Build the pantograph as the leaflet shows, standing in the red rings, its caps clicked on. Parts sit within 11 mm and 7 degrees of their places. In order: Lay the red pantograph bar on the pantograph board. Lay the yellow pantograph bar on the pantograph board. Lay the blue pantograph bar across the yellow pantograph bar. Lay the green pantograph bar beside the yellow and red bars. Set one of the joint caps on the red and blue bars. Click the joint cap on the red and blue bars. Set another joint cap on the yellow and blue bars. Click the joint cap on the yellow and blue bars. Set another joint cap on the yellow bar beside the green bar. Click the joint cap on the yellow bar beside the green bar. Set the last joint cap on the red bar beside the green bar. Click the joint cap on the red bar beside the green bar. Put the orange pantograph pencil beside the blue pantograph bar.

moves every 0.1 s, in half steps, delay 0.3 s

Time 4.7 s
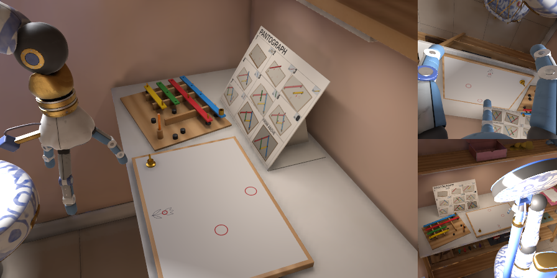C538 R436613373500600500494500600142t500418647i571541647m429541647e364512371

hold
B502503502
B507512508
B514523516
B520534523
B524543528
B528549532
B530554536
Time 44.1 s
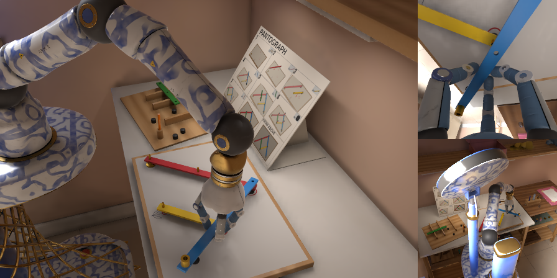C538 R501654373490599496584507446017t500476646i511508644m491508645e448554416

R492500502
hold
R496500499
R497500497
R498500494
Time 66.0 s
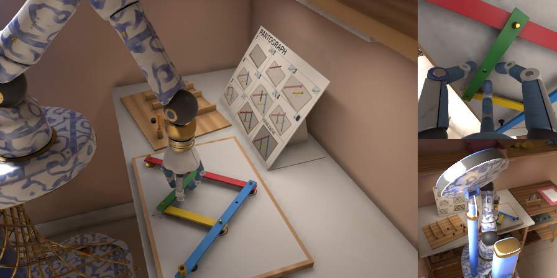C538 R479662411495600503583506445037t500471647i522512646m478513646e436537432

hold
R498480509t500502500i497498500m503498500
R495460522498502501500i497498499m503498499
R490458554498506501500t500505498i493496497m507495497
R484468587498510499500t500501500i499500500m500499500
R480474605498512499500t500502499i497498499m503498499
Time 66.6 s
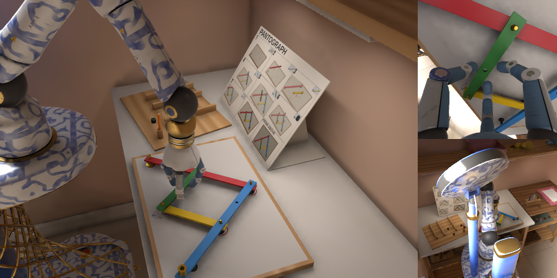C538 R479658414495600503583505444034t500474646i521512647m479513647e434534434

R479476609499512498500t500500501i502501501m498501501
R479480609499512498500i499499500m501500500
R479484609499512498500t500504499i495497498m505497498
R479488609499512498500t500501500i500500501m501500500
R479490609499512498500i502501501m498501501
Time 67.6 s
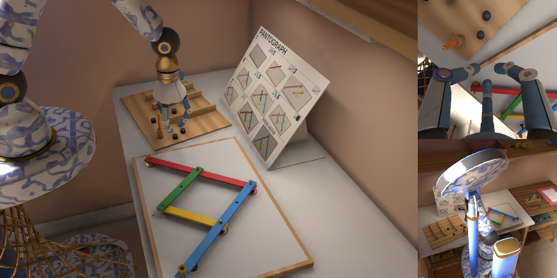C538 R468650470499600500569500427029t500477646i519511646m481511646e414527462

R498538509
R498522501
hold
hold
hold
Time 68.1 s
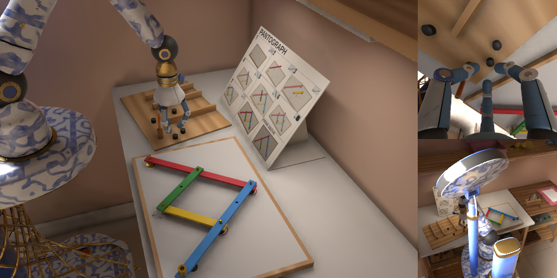C538 R466660478500600500566500425029t500477647i519511646m481511646e417533468

hold
R506510500
R511522503e514520515
R509526502
R504524501
R502522499
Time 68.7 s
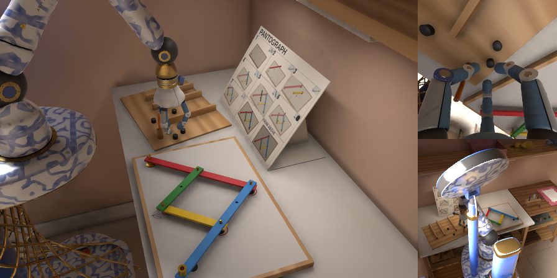C538 R467661478500600500566500425029t500477647i519511646m481511646e419534468

R500518500
R500510500
hold
hold
Rt500503499i498499500m502499500
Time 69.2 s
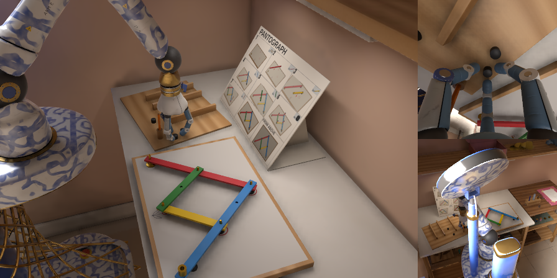C538 R468668478500600500566500425029t500477647i519511646m481511646e423538471

Rt500506499i496498500m504498500
Rt500505500
Rt500504500i496498500m504498500
Rt500504500i496498500m504498500
Rt500504500i496498500m504498500
Rt500504500i496498500m504498500
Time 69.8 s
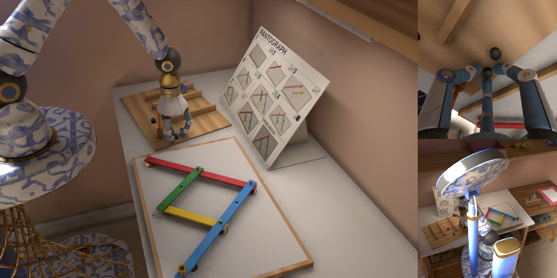C538 R468668478500600500566500425022t500482646i516510646m483509646e423539471

Rt500501500i499499500m501499500
Rt500503498i495497497m505497497
Rt500506496i491494494m509495494
Rt500508496i489494494m511494494
hold
Rm509495495
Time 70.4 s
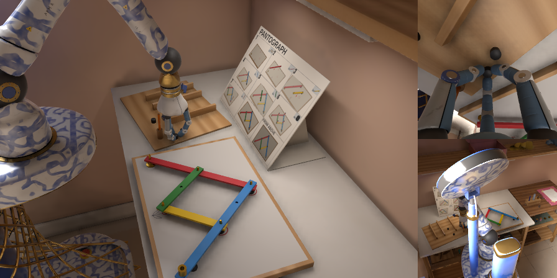C538 R468668478500600500566500425014t500486646i513507647m487507646e423538471

hold
hold
R506482492
R517464479500502500500
R538458455500506500500
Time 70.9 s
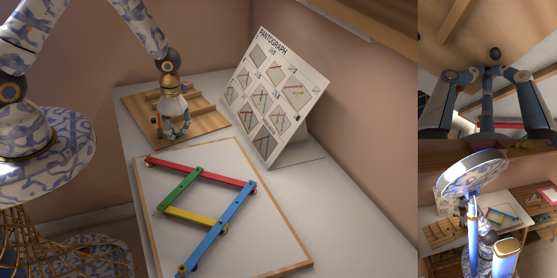C538 R468668478500600500566500425012t500486646i512507646m488507646e423539471

R555462436500508500500
R567468424500510500500
R568474420500510500500
R568478420498508501500
R568480420498508501500
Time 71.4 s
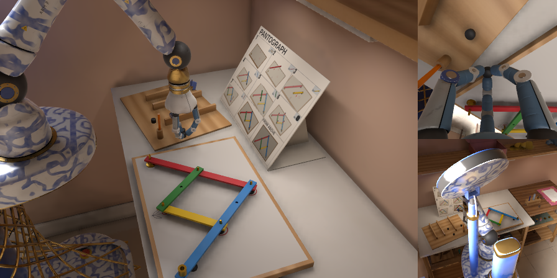C538 R477659467500600500563500422012t500486646i512507646m488507646e423535465

R568482420500510500500
R568484420499510498500
R570484419499510498500
R570486419500510500500
R570490419500510500500
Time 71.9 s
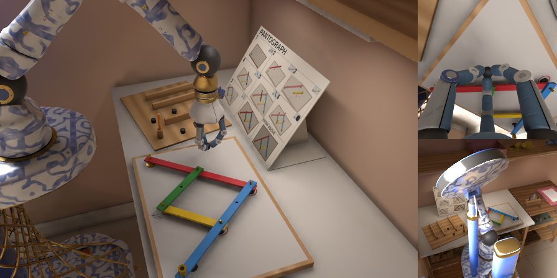C538 R498653443500600500555500416012t500486646i512507646m488507646e436540454

R568492422499510498500
R565496425499508498500
R557502433499508498500
R541510452
R522514473
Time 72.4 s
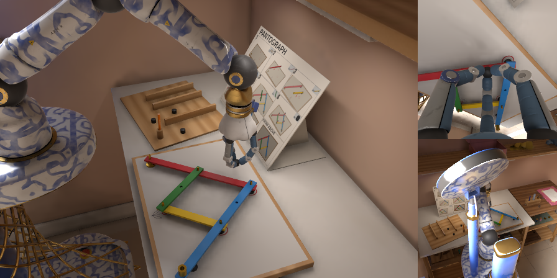C538 R517650422499600500547501412012t500486646i512507646m488507646e448552442

R508510492499502498500
hold
R500500500
hold
R501500502
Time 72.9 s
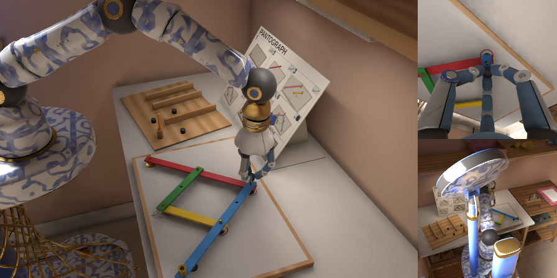C538 R523653414500600500544500410012t500486646i512507646m488507646e452558437

R502508506
R502516508
R502516506
R501514502
R500514500
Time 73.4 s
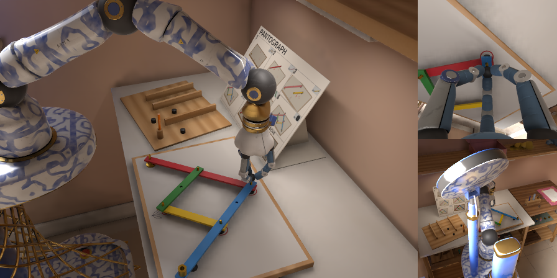C538 R523654415500600500544500410012t500486646i512507646m488507646e452559437

R500514500
R500508500
hold
hold
Rt500506497i493495496m507496497
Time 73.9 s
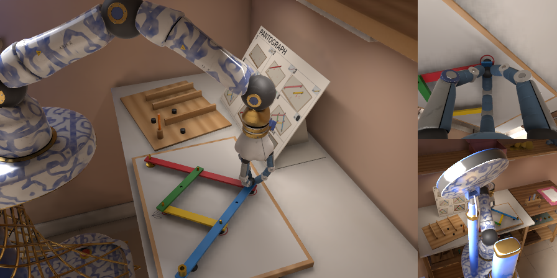C538 R523658416500600500544500410012t500486646i512507646m488507646e453561437

Rt500502499i497498499m502499499
Rt500499500i501500500m499500500
Rt500499500i501501500m499501500
Rt500498500i501501500m499501500
Rt500498500i502501500m498501500
Rt500497500
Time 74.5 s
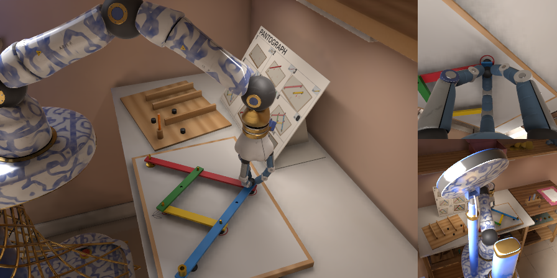C538 R523658416500600500544500410015t500485646i514508647m486507646e453561437

Ri502501500m498501500
Rt500498500i502501500
hold
R500498500m499501500
R500490500
R500484500
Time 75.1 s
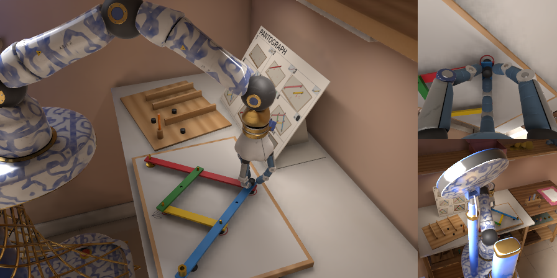C538 R523658416500600500544500410022t500481646i516509647m484509646e453561437

R498482501t500499500
R498484501
hold
hold
Rt500502500i498499500m502499500
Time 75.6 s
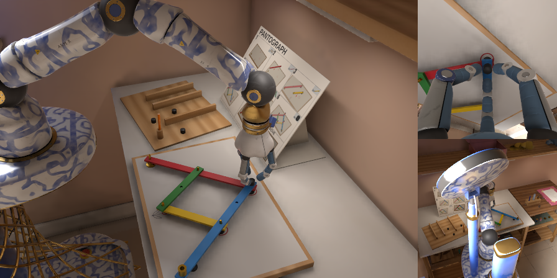C538 R523655416500600500544500410023t500480646i517510647m483510646e452559437

Rt500504500i496498500m504498500
Ri496498500
Rt500504500i496498500m504498500
Rt500504500i496497500m504498500
Rt500504500i496497500m504498500
Rt500504500i495497500m504497500
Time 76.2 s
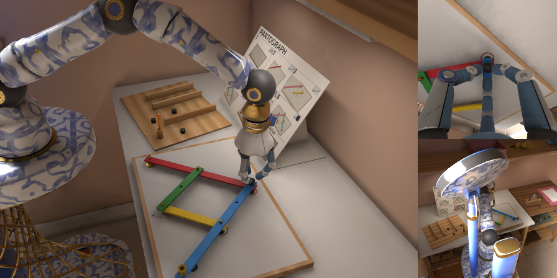C538 R523654416500600500544500410016t500484646i514508647m486508646e452559437

Rt500504500i495498500m504497500
Rt500504501i495497500m504497500
Rt500504501i495497500m505497500
Rt500505500
R500504500t500505498i493496497m506497497
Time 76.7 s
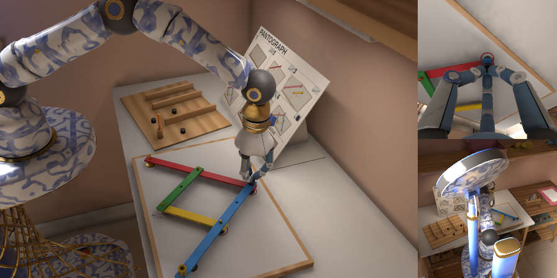C538 R523654416500600500544500410003t500490646i507504647m492505647e452559437

R500510500t500506497i492496496m507496496
R500514500i493496496m507496496
R498518501i492496496
R498522501i492496496
R499526502
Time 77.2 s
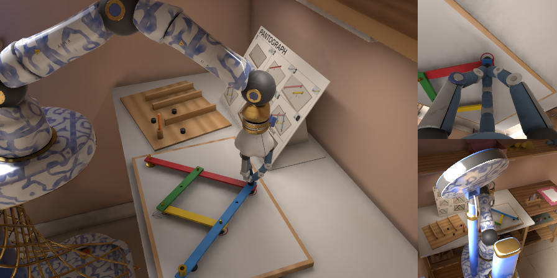C538 R523655416501600500544500410000t500492647i506503648m493503648e452559437

Rt500508496i489494494m510495495
R497524503
hold
hold
R497502503t500506497i491496495m508496496
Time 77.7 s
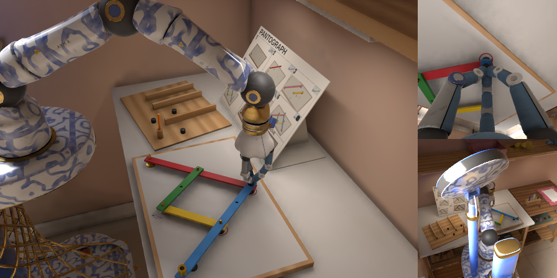C538 R523656415501600500544499410000t500492647i506503648m493503647e453560437

R494480508t500497498i500501497m500501498
R481452524t500488499i510506498m490506499
R468438542t500485500i514508499m487508500
R455458564
R446482578e457452555
R442498584
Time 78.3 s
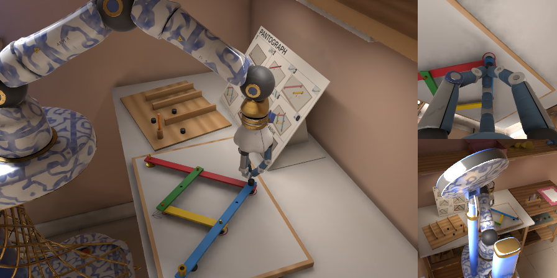C538 R522651418500600500544500410004t500488646i508504646m492504646e450555439

R440506586
R440510584
R440512584
R440516584
R440518586
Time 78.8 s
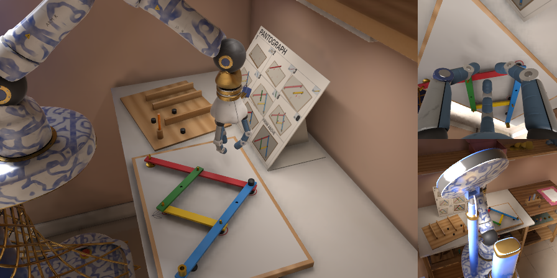C538 R507646438501600500544500410030t500477647i520511646m480511647e438542452

R442518584
R440520584
R442520584
R444522583
R446526577
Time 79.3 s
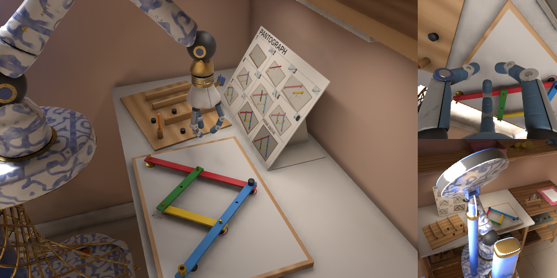C538 R489651464500600500544500410030t500477647i520511646m480511647e425537465

R453528566
R468526544
R483524523
R494516508
hold
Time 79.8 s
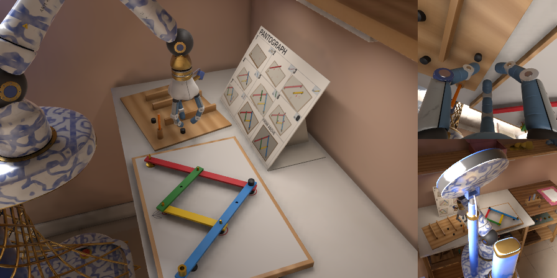C538 R476657483500600500544500410030t500477647i520511646m480511647e419537473

hold
R500498500
R500500500
R500512500
R500522500
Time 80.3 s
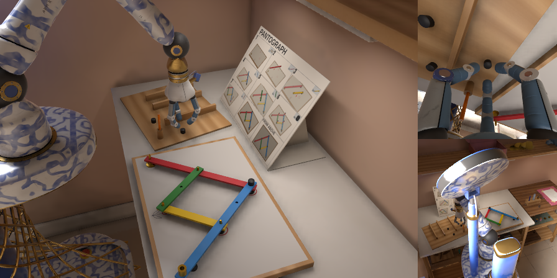C538 R474660486500600500544500410030t500477647i520511646m480511647e419539475

R500524500
R500524500
R500522500
R500518500
R500510500
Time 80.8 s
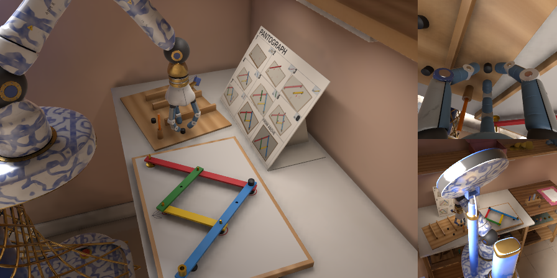C538 R474665486500600500544500410030t500477647i520511646m480511647e421541476

hold
hold
Rt500503500i498499500m504498500
Rt500506500i496498500m505497500
Rm505497499
Rt500506500i496498500m506497499
